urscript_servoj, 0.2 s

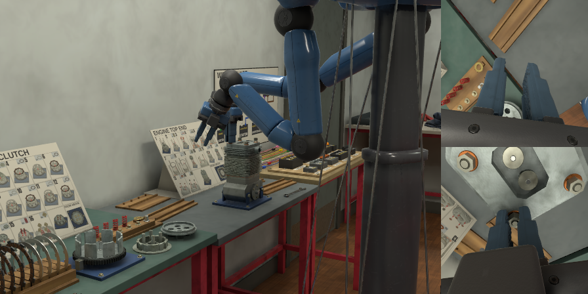R joints -41 53 43 0 -96 120, 558 198 1028, 0 0 -100, -98 -19 0, 12. L joints 31 -14 143 0 -98 126, 364 390 1066, 44 27 -85, -28 -86 -42, 22. Torso joints 782. Base. Camera -1344 1064 1349, 90 -39 -17, -40 -92 0
servoj([-0.7141, 0.9242, 0.7471, 0.0004, -1.6699, 2.0944]) # right
rq_move(222) # right
servoj([0.5493, -0.2491, 2.5013, -0.0015, -1.7042, 2.2051]) # left
rq_move(195) # left
set_torso([0.782])
set_base([0.000, 0.000, 0.0000])

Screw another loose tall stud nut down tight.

servoj([-0.7154, 0.9232, 0.7538, 0.0004, -1.6757, 2.1655]) # right
rq_move(254) # right
servoj([0.5513, -0.2510, 2.5025, 0.0000, -1.7028, 2.2038]) # left
set_base([0.000, 0.000, -0.0001])
